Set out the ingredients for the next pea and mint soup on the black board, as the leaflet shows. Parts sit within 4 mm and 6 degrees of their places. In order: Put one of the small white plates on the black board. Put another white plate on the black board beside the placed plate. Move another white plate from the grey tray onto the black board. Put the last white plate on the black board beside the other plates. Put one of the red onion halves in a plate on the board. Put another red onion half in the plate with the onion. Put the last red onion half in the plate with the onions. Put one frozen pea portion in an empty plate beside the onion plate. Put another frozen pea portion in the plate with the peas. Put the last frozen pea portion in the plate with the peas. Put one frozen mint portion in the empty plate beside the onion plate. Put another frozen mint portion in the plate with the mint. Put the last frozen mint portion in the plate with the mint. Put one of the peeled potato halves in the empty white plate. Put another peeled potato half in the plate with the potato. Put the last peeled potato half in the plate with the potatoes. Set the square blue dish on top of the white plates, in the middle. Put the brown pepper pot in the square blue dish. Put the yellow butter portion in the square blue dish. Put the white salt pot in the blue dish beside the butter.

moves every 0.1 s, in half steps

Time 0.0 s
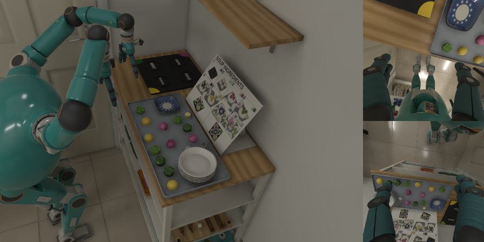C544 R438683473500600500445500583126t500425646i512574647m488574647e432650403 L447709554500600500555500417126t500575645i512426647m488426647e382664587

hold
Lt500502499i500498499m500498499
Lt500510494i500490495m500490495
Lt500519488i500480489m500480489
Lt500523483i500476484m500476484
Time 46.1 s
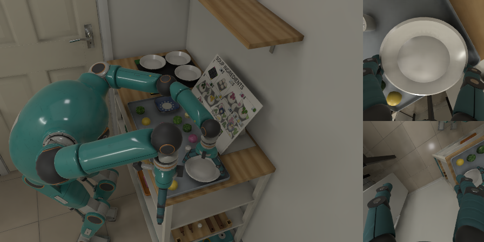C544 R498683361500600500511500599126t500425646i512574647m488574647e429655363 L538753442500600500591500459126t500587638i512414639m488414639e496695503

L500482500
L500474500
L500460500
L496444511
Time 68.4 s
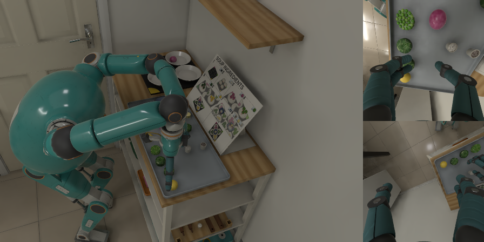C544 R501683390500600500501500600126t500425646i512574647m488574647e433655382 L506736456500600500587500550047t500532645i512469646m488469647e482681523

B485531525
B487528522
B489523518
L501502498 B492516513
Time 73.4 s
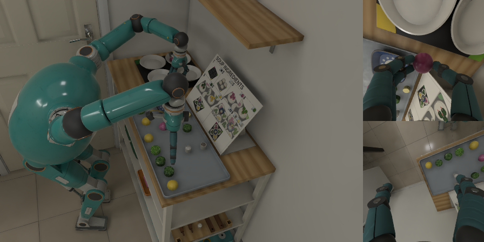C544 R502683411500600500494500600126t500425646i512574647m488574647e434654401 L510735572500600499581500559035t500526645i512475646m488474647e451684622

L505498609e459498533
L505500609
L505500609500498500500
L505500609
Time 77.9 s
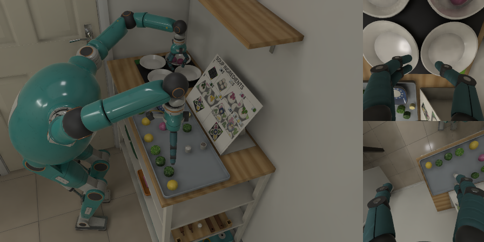C544 R502683411500600500494500600126t500425646i512574647m488574647e435655401 L508735603500600500595500532047t500532645i512469647m488469647e440685631

L485500387499524502500e534494475
L485500387499524502500e537492470
L485500387500524500500
L485500387498524499500
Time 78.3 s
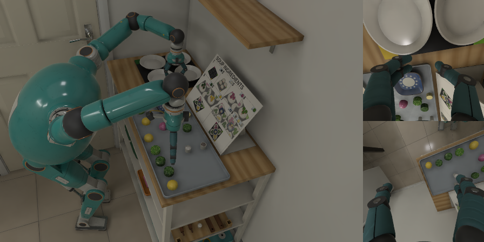C544 R502683411500600500494500600126t500425646i512574647m488574647e435655401 L505735579500600501599500514047t500532645i512469647m488469647e448683624

L485500387497524501500
L485500387499524502500
L485500387500524500500e549490441
L485500387498526499500e547488436
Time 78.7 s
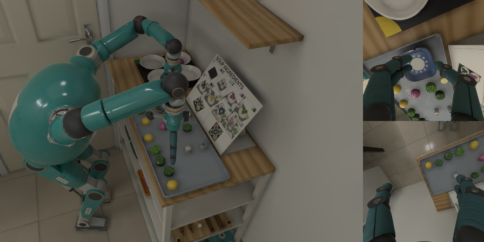C544 R502683411500600500494500600126t500425646i512574647m488574647e434655401 L501735552500600501600500494047t500532645i512469647m488469647e458682613

L485500387498526499500
L485500387500524500500
L485500387500524500500
L485500387499524502500
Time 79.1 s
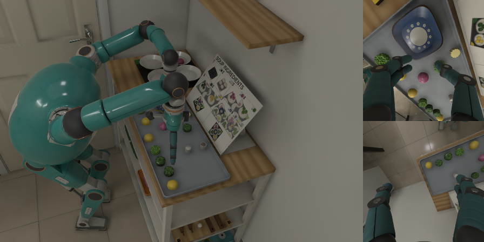C544 R502683411500600500494500600126t500425646i512574647m488574647e435655401 L497735531500600501598500478047t500532645i512469647m488469647e468681596

L484504391497524501500
L486512403498522499500
L488522418498518499500e518504432
L493532447500514500500
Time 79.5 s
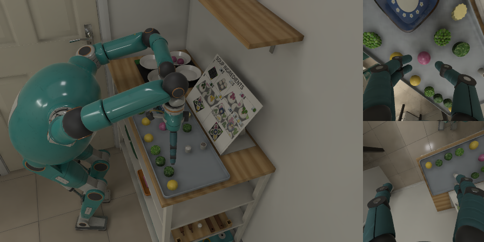C544 R502683411500600500494500600126t500425646i512574647m488574647e434654401 L494738507499600500592501461047t500532645i512469647m488469647e474682579

L498536474500512500500
L501526492
hold
hold
hold
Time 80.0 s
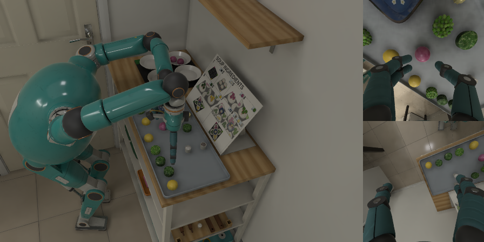C544 R502683411500600500494500600126t500425646i512574647m488574647e434654401 L493743504499600501590501456047t500532645i512469647m488469647e475684576

L499518504t500504500i500496500m500496500
L496534505t500507500i500493500m500493500
L498544506499500497500m500494500
L499542504
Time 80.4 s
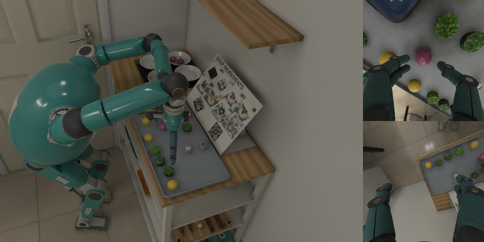C544 R502683411500600500494500600126t500425646i512574647m488574647e434654401 L493748504500600500590500456057t500538645i512464647m488463647e476687577

L499536502
L498526499
L500516500
hold
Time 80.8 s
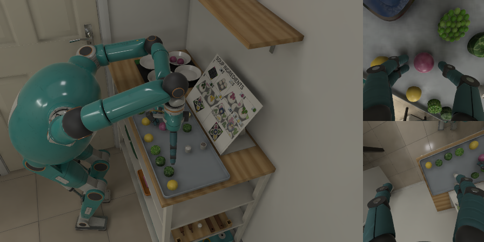C544 R502683411500600500494500600126t500425646i512574647m488574647e434654401 L493754505501600500590499456060t500539645i512462647m488462647e476690577

L500500500
hold
Lt500496500i500504500m500504500
Lt500488500i500512500m500512500
Lt500488500i500512500m500512500
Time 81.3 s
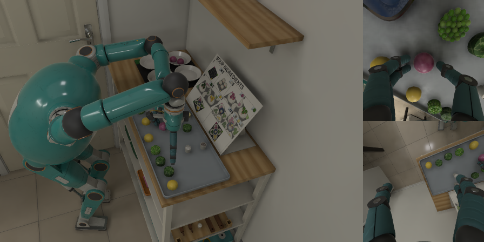C544 R502683411500600500494500600126t500425646i512574647m488574647e434654401 L493754505501600500590499456047t500532646i512469647m488469647e476690577

Lt500488500i500512500m500512500
Lt500496499i500503499m500503499
Lt500494498i500504499m500505498
L500496500m500505498
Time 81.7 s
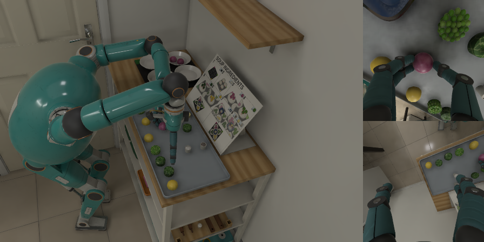C544 R502683411500600500494500600126t500425646i512574647m488574647e434654401 L493754505501600500590499456035t500527645i512474646m488474646e476690577

L500472500t500494499i500505500m500506499
L501446503t500494499i500504499
L502424518
L504418537i500504499m500506499
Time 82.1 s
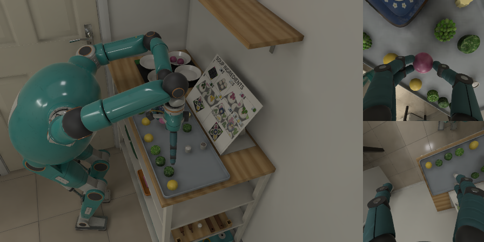C544 R502683411500600500494500600126t500425646i512574647m488574647e434654401 L493744506501600500590499456034t500526645i512475646m488474647e475685579

L507436566
L510464590
L514484604e467494586
L514496608e464498583
